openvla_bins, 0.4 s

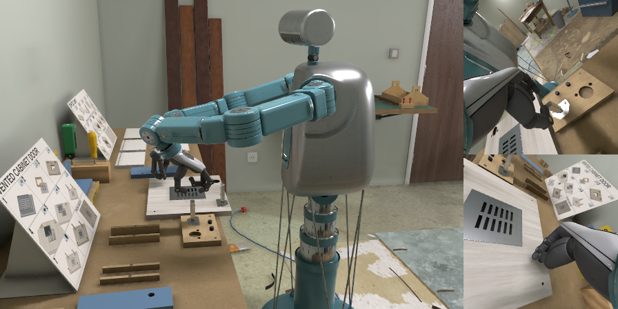R -254 83 1616, -1 96 30, -44 26 -86, 0, tips 13 55 116, 20 42 122, 2 47 124. L -115 118 1308, -1 96 29, -99 3 -15, 19, tips 16 -23 106, 17 -71 108, 6 -44 74. Base. Camera 602, 1 -96 -29

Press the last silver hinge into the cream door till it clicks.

128 128 128 128 128 128 1 124 105 142 130 143 135 127 136 133 127 141 134 128 128 128 50 128 128 128 128 128 128 128 128 128 128 128 128
